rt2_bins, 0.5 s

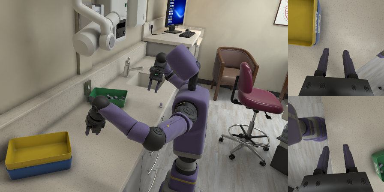R 256 -99 224, 9 41 -91, 99 0 10, 30. L 387 328 170, 34 -25 -91, -76 -64 -12, 30. Camera -19 1034 713, 25 -88 -41, -95 -31 8

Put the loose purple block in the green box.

0 128 128 128 128 128 128 144 122 124 135 128 128 128 144
